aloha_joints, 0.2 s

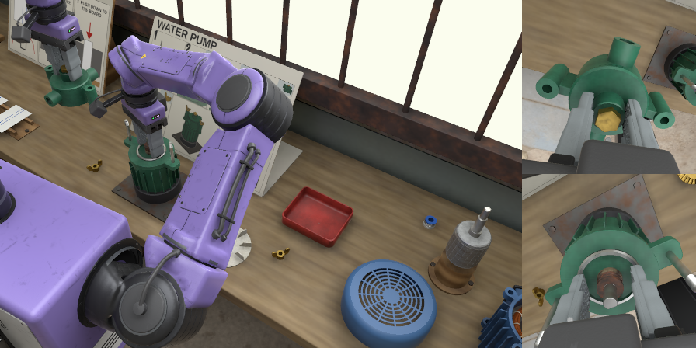R joints 123 5 67 91 99 86 -109, 434 62 144, 0 0 -100, -37 -93 0, 42. L joints 154 52 47 109 -18 -111 79, 436 252 270, 0 0 -100, 0 -100 0, 31. Torso joints 675. Base. Camera -149 -490 863, 62 30 -72, 46 -89 2
[2.680, 0.914, 0.817, 1.910, -0.316, -1.938, 1.384, 0.33, 2.138, 0.089, 1.169, 1.595, 1.721, 1.502, -1.905, 0.45, 0.675, 0.000, 0.000, 0.000]

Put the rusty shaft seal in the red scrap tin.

[2.685, 0.912, 0.818, 1.909, -0.309, -1.943, 1.387, 0.23, 2.141, 0.090, 1.170, 1.597, 1.722, 1.504, -1.904, 0.14, 0.675, 0.000, 0.000, 0.000]
